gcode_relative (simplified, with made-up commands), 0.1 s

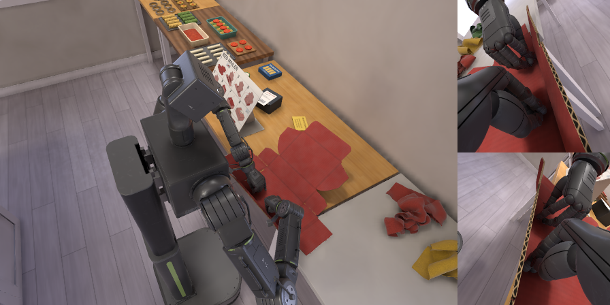R 339 -101 835, 2 6 -100, 6 100 6, 0, tips 11 48 99, 16 34 102, 3 41 105, -10 43 103, -23 44 92. L 334 10 836, 1 -5 -100, -32 95 -5, 0, tips 11 -34 101, 19 -40 105, 3 -41 106, -10 -42 102, -23 -74 92. Base. Camera -75 -518 1884, 30 57 -77, 89 -45 1

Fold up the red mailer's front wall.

T1 G91 G1 X-5.6 Y2.1 Z-0.1 A0.0 B0.0 C-1.0 S0.2
T1 M100 (thumb) -1.3 -8.7 4.6
T1 M100 (index) 0.4 5.0 1.7
T1 M100 (middle) -1.1 2.1 2.1
T2 G91 G1 X-3.3 Y1.0 Z0.1 A0.0 B0.0 C-1.3 S0.0
T2 M100 (index) -0.1 1.3 -0.4
